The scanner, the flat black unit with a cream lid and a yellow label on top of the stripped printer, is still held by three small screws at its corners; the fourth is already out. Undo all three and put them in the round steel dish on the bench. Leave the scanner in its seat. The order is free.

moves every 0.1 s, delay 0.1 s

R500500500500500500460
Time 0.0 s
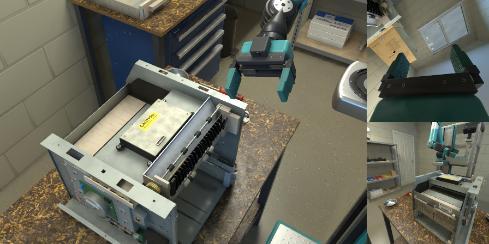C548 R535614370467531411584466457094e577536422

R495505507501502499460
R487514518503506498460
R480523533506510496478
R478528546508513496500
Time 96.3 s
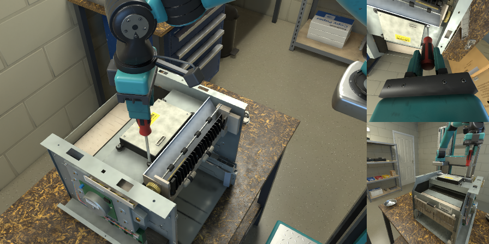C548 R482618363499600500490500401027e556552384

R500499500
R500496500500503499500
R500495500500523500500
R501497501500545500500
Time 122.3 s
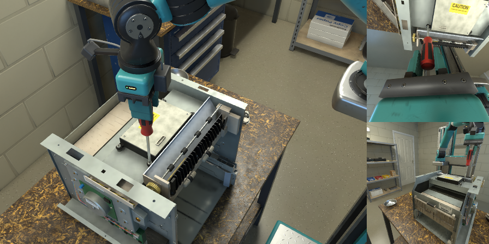C548 R484617362500600500503500600027e557550384

R500503502500440500500
R499503501500441499500
R499503501500440500500
R499503501500440500500
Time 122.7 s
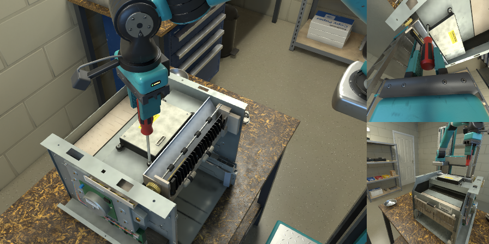C548 R484617363500600500428500569027e557550384

R499503502500439500500
R498503501500440500500
R498503501500441500500
R498503500500441500500
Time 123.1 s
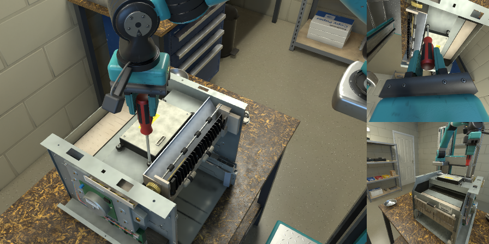C548 R483617363500600500400500492027e556551385

R498503500500439500500
R498503500500439500500
R498503499500441500500
R499503499500441500500
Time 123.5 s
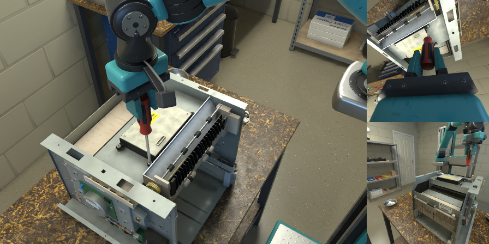C548 R482617363500600500441500419027e556551385

R499503498500445500500
R499503499500462500500
hold
hold
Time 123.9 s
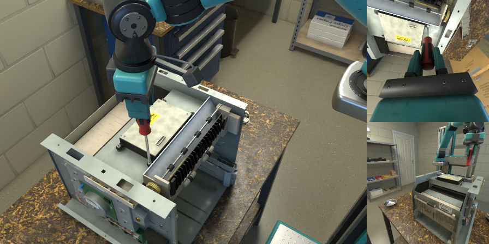C548 R482617362500600500490500401027e555552384

hold
R500497500500499500500
R499492502500501500500
R496486511499512501500
R492484521498525503500
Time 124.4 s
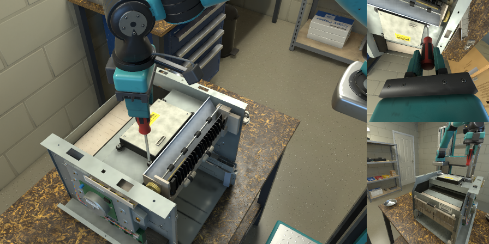C548 R482615363500600500488500401027e556551385

R489483529497535505500
R489481532496541506500
R488479535494544507500
R488479537494543507500
